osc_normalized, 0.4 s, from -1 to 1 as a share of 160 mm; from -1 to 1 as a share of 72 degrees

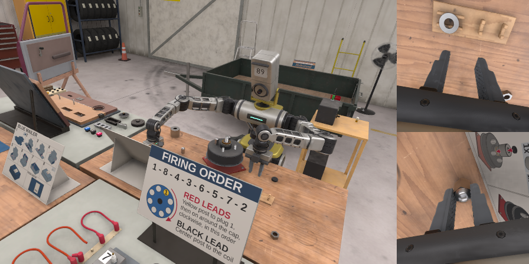R 544 -409 40, 0 0 -100, 99 -16 0, 22. L 458 150 150, 0 -1 -100, 2 100 -1, 36. Base. Camera 1434 422 865, -75 -46 -47, -55 83 6

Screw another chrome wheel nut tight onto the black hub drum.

[-0.062, 0.116, 0.285, 0.000, 0.001, 0.109, 0.99, 0.000, 0.000, 0.000, 0.000, 0.000, 0.000, 0.35, 0.000, 0.000, 0.000]
